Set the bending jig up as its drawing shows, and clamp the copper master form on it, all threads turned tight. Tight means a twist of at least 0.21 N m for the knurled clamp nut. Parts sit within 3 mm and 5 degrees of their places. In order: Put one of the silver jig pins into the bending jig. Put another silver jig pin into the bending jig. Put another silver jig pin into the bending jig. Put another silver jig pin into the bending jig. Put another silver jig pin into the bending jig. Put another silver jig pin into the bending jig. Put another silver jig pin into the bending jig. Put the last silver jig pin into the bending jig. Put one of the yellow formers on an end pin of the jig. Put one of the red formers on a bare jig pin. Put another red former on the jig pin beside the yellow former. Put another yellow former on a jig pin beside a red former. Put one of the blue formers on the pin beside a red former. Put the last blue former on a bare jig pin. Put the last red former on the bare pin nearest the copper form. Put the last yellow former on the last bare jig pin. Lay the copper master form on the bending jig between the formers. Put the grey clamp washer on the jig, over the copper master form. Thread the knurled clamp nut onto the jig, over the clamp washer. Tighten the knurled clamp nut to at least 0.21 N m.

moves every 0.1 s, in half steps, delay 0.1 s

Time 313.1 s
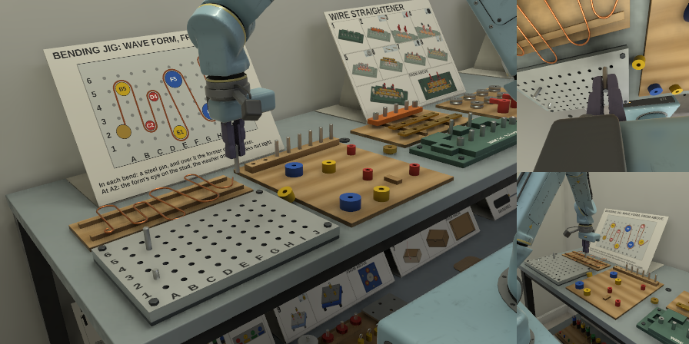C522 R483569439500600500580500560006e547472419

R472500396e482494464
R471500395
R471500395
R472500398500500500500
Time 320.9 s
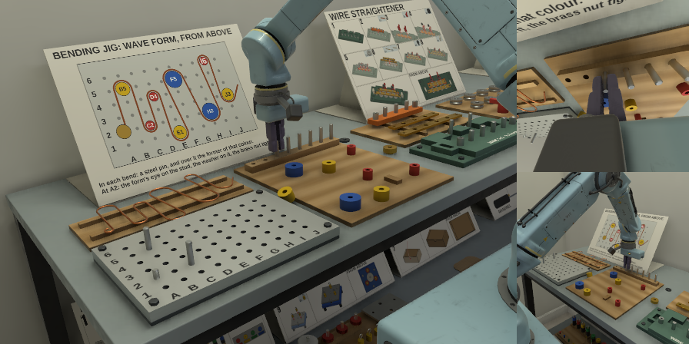C522 R501584489500600500580500560006e555488446

R500464500
R497456496
R490446475
R481444451
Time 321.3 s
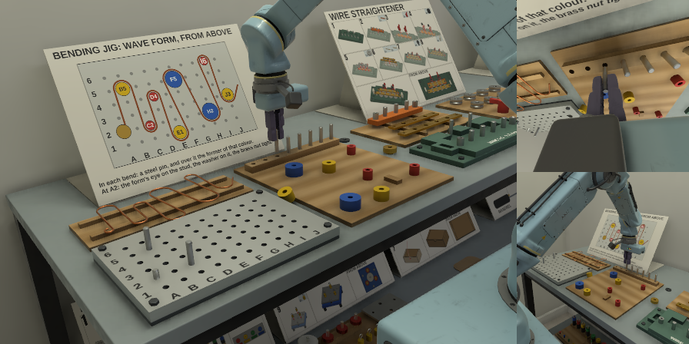C522 R501577489500600500580500560006e556485444

R470464428
R466488415
R461500406e486480464
R462500404
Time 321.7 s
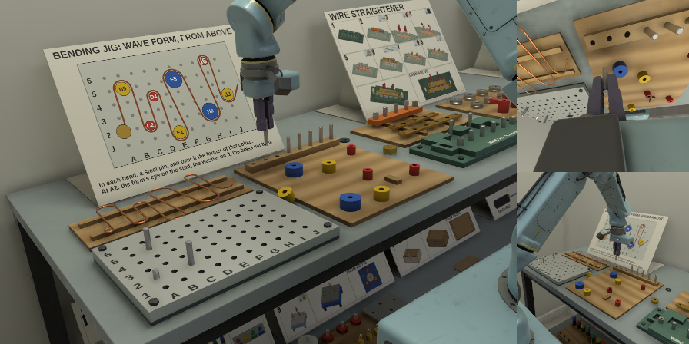C522 R495569474500600500580500560006e554478434

R462500404
R461500406
R461500406
R463500407
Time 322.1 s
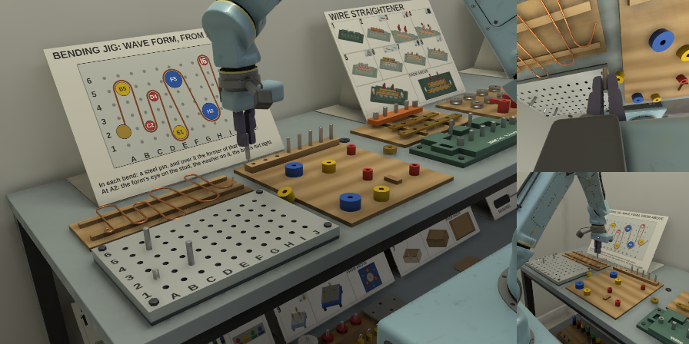C522 R487569453500600500580500560006e550474426

R463500407
R463500407
R462500404
R462500404
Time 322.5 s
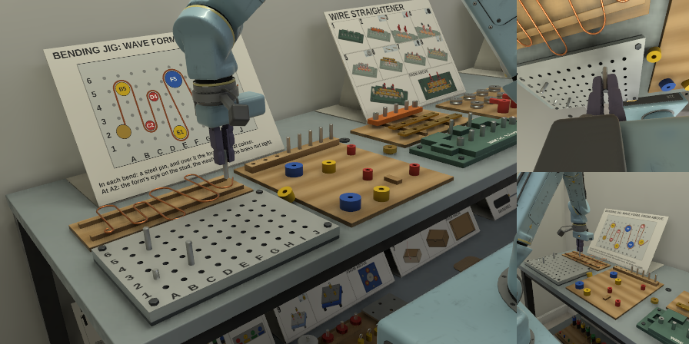C522 R479569433500600500580500560006e545473417

R461502406500500500500
R463506411
R470524428
R479542448
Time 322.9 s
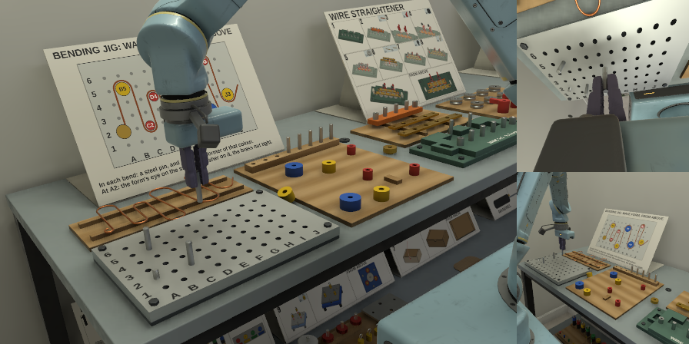C522 R471570412500600500580500560006e538473409

R489542472
R496528489
R499514497
R500506500e498504508
